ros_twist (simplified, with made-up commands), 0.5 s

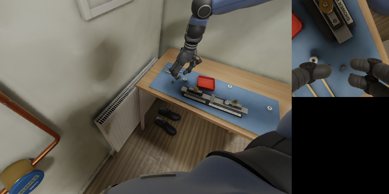R 626 -367 105, 1 1 -100, -23 97 1, 28, tips 0 -26 158, 15 24 160, -15 24 160. Base. Camera 140 -14 606, 60 -17 -78, -26 -96 1

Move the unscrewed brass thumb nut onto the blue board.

twist: {linear: {x: -0.090, y: -0.057, z: 0.001}, angular: {x: -0.01, y: 0.01, z: -1.85}}
gripper: {position: 0.027}
thumb: {thumb_x: 0.000, thumb_y: 0.000, thumb_z: 0.000}
index: {index_x: 0.000, index_y: 0.000, index_z: 0.000}
middle: {middle_x: 0.000, middle_y: 0.000, middle_z: 0.000}
cmd_vel: {linear: {x: 0.000, y: 0.000}, angular: {z: 0.000}}
